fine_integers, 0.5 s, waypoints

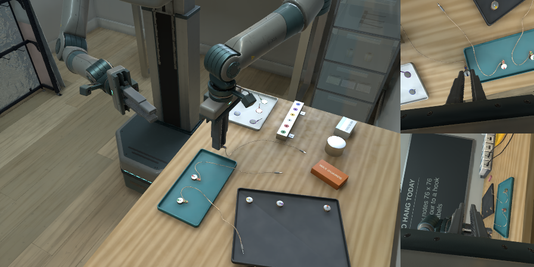R 589 394 174, 34 94 0, 0 0 -100, 16. L 491 546 59, -1 -1 -100, 99 -12 -1, 16. Camera 1120 831 721, -65 -36 -67, -48 88 0
58888,39386,17376,-15532,2745,-2673,1575,49132,54577,5876,23498,20832,-233,1561

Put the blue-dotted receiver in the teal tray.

58853,39365,17365,-15527,2735,-2672,1575,55846,55461,2037,23524,20823,14,0
